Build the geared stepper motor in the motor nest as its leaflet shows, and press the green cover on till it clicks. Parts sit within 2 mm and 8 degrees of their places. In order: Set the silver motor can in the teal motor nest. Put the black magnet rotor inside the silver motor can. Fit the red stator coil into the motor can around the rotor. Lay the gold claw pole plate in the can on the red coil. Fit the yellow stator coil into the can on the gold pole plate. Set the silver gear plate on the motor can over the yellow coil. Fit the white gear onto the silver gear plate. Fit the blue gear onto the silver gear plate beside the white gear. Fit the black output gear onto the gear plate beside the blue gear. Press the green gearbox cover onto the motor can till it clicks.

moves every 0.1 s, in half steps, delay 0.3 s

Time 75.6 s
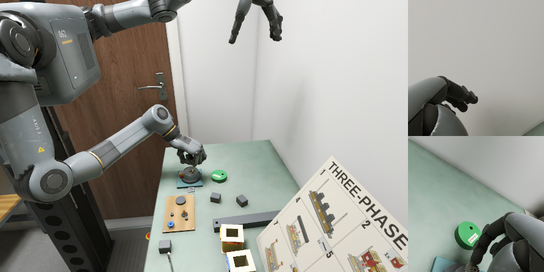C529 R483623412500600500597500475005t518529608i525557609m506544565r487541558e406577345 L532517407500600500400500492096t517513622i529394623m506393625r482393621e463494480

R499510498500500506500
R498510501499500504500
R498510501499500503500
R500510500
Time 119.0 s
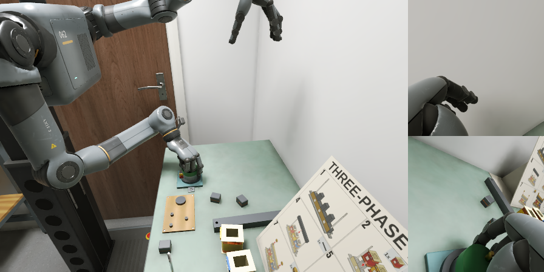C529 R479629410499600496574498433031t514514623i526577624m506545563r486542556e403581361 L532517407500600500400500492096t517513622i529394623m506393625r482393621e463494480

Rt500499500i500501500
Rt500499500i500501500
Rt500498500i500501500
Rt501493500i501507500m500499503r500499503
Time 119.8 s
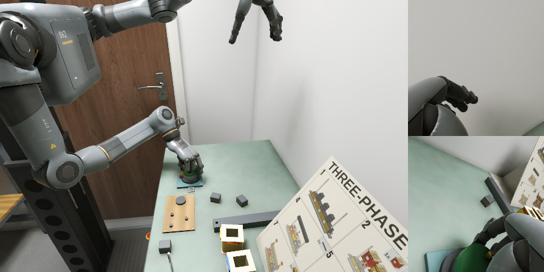C529 R479629410499600496574498433044t515505623i527587625m506544566r487541559e403581361 L531517407500600500400500492096t517513622i529394623m506393625r482393621e463494480

Ri500499500m500501507
R500492500m500501506
R501476502
R501460502m500501503
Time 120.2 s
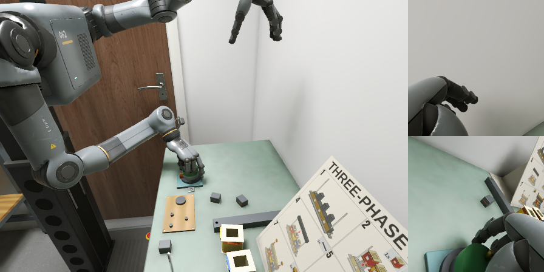C529 R479629410499600496574498433051t516501623i528592625m506543576r487540566e403581361 L531517407500600500400500492096t517513622i529394623m506393625r482393621e463494480

R501452502m500499497
R502450499m500499495
R504450492
R507452477502500499500e507498483
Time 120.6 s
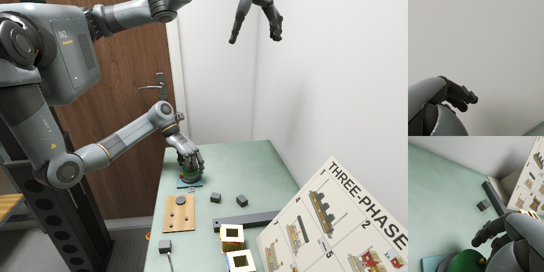C529 R479620411499600496574498433051t516501623i528592625m506544578r487540566e403581361 L532517407500600500400500492096t517513622i529394623m506393625r482393621e463494480

R512454449
R516456429502500499500
R519458419502498499500
R521460419502498499500
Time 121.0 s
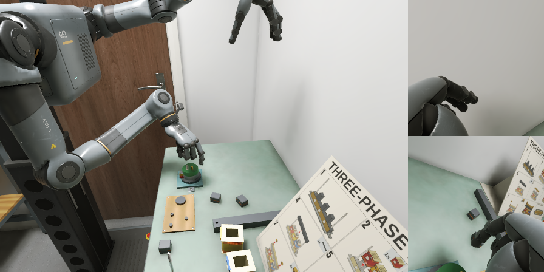C529 R481610405499600497574498433051t516501623i528592625m506544575r487540566e404581358 L532517407500600500400500492096t517513622i529394623m506393625r482393621e463494480

R519460421502500499500e494488453
R518464430502500499500
R515472446502500499500
R509482465
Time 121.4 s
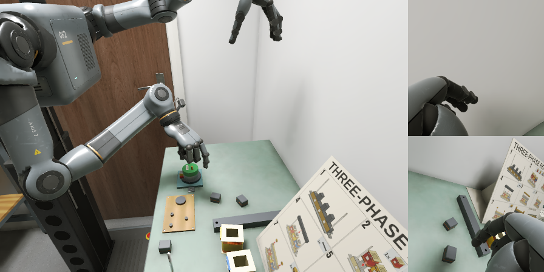C529 R486600386500600499575500434051t516501623i528592625m506544575r487540566e402579347 L531517407500600500400500492096t517513622i529394623m506393625r482393621e463494480

R503492484
hold
hold
hold
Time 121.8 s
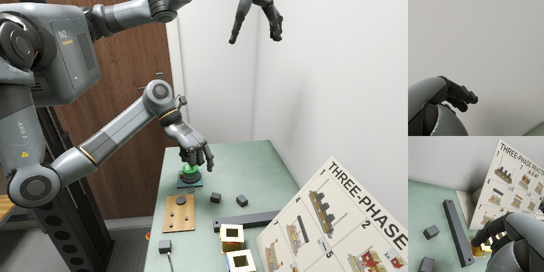C529 R487597379500600500575500434051t516501623i528592625m506544575r487540566e401577343 L532517407500600500400500492096t517513622i529394623m506393625r482393621e463494480

hold
hold
hold
hold
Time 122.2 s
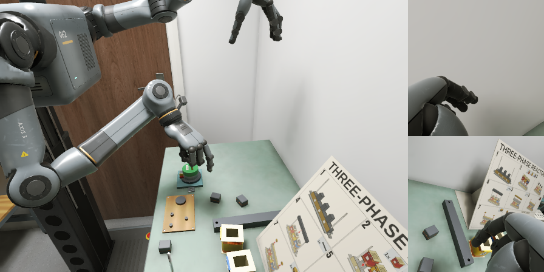C529 R487597379500600500575500434051t516501623i528592625m506544575r487540566e401577343 L532517407500600500400500492096t517513622i529394623m506393625r482393621e463494480

hold
hold
hold
hold
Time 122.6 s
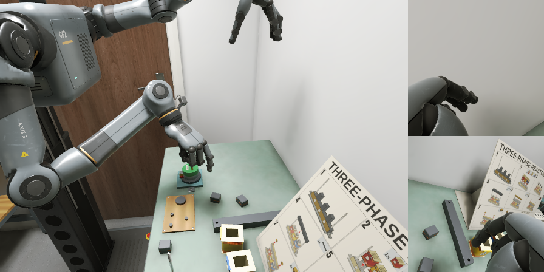C529 R487597379500600500575500434051t516501623i528592625m506544575r487540566e401577343 L532517407500600500400500492096t517513622i529394623m506393625r482393621e463494480

hold
hold
hold
hold
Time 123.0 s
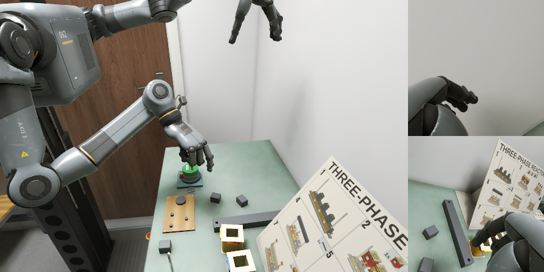C529 R487597379500600500575500434051t516501623i528592625m506544575r487540566e401577343 L532517407500600500400500492096t517513622i529394623m506393625r482393621e463494480

done
